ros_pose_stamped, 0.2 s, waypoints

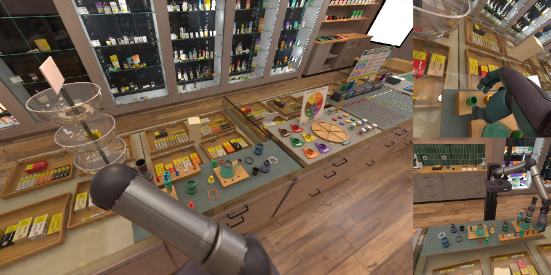R 630 267 90, 0 0 -100, 87 -50 0, 35, tips 15 21 125, 24 72 125, 6 72 125, -10 40 66, -21 39 59. Base. Camera 19 122 865, 68 -31 -66, -41 -91 0
pose: {position: {x: 0.6300, y: 0.2673, z: 0.0896}, orientation: {x: 0.866, y: 0.500, z: 0.000, w: 0.002}}
gripper: {position: 0.0354}
thumb: {thumb_x: 0.0149, thumb_y: 0.0215, thumb_z: 0.1246}
index: {index_x: 0.0238, index_y: 0.0720, index_z: 0.1249}
middle: {middle_x: 0.0059, middle_y: 0.0717, middle_z: 0.1249}
ring: {ring_x: -0.0101, ring_y: 0.0402, ring_z: 0.0662}
little: {little_x: -0.0210, little_y: 0.0387, little_z: 0.0593}
base: {forward: 0.0000, left: 0.0000, turn_left: 0.000}

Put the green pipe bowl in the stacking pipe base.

pose: {position: {x: 0.6300, y: 0.2673, z: 0.0576}, orientation: {x: 0.866, y: 0.500, z: 0.002, w: 0.001}}
gripper: {position: 0.0257}
thumb: {thumb_x: 0.0149, thumb_y: 0.0275, thumb_z: 0.1245}
index: {index_x: 0.0238, index_y: 0.0680, index_z: 0.1259}
middle: {middle_x: 0.0059, middle_y: 0.0677, middle_z: 0.1259}
ring: {ring_x: -0.0102, ring_y: 0.0395, ring_z: 0.0659}
little: {little_x: -0.0214, little_y: 0.0387, little_z: 0.0601}
base: {forward: -0.0001, left: 0.0002, turn_left: 0.000}
